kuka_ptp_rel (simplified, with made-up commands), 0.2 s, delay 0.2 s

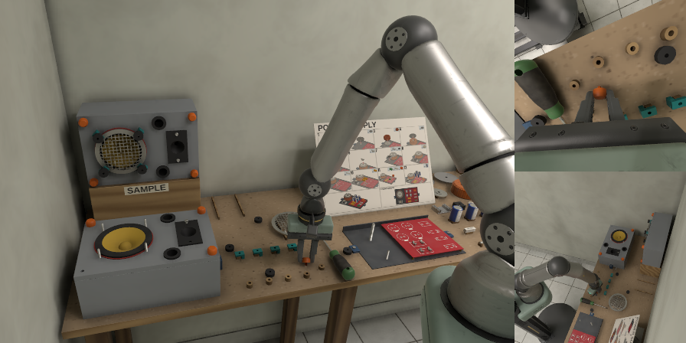R joints 47 46 19 122 -46 19 -96, 397 -214 18, 0 0 -100, 96 29 0, 21. Torso joints 566. Base. Camera 295 597 670, 26 -85 -45, -95 -31 4

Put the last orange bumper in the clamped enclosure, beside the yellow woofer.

PTP_REL {A1 1.19, A2 -2.29, A3 1.96, A4 0.74, A5 1.20, A6 1.49, A7 -0.77}
GRIP(0.0)
